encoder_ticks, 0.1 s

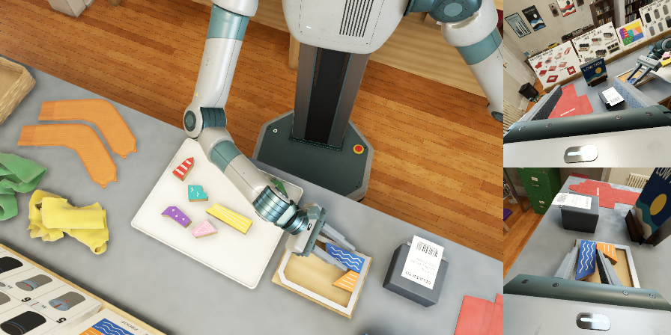R joints 39 12 -52 90 -116 56 -32, 611 160 43, 15 80 -58, 98 -18 0, 46. L joints -1 37 59 135 86 -89 157, 453 484 341, 88 -35 -33, -42 -89 -19, 128. Torso joints 795. Base. Camera 905 39 1115, -40 -16 -90, -27 96 -4
2492,2182,1454,3066,729,2683,1688,46,2035,2474,2716,3579,3025,1036,3837,128,795,0,0,2048

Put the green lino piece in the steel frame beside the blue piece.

2497,2183,1456,3075,728,2690,1698,46,2035,2474,2716,3579,3025,1036,3837,128,795,0,0,2048
